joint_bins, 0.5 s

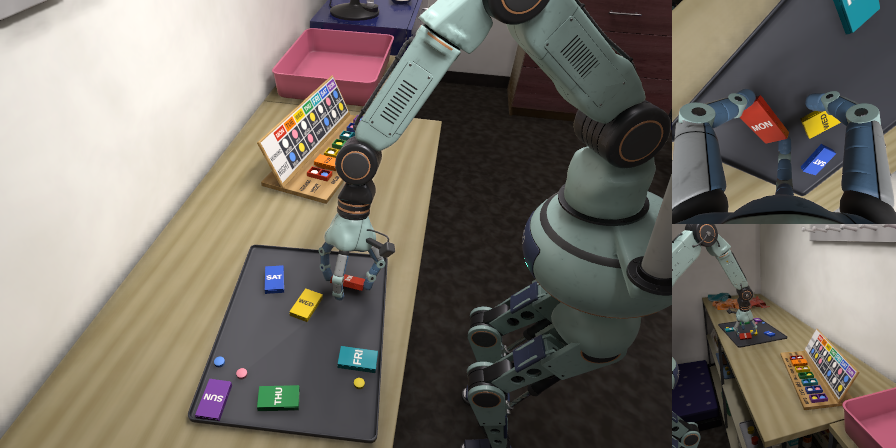R joints -23 34 107 25 27 -24, 431 264 40, 2 28 -96, 90 41 14, 67, tips 0 -45 147, 31 18 144, -38 23 146. Torso joints 272. Base. Camera 305 907 741, 17 -75 -64, -98 -22 0

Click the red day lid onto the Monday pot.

107 141 103 33 158 232 94 128 128 128 128 128 128 128 128 128 128 128 128 128
